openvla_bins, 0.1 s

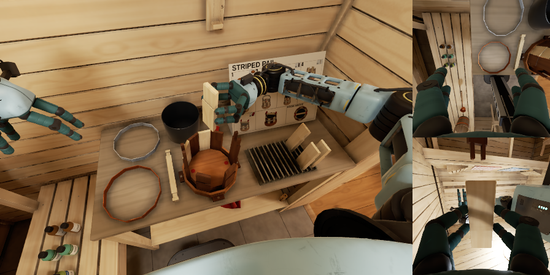R 17 -75 451, -82 47 -32, 57 67 -47, 40, tips 18 -28 131, 19 28 131, -19 28 131, -19 -28 131. L -355 -4 381, 0 58 81, 96 -21 15, 112, tips 19 66 131, 19 -66 131, -19 -66 131, -19 66 131. Base. Head -15 54. Camera 1461, 0 -58 -81

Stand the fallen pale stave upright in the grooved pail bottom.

128 128 128 128 128 128 57 128 128 128 128 128 128 128 128 128 128 128 128 128 128 128 128 128 128 255 128 128 128 128 128 128 128 128 128 128 128 128 128 128 128 128 128
